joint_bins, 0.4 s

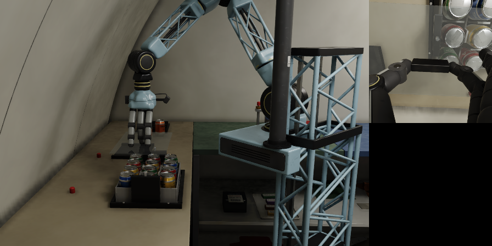R joints -2 29 59 121 -35 49 -55, 404 402 1007, 1 -1 -100, -72 69 -2, 64, tips 0 -45 176, 30 94 176, 0 42 178, -30 96 176. Torso joints 495. Base. Camera -754 1198 1362, 74 -64 -22, -65 -76 0

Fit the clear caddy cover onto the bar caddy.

95 123 129 134 133 125 160 83 128 128 128 128 128 128 128 128 128 128 128 128 128 128 128 128
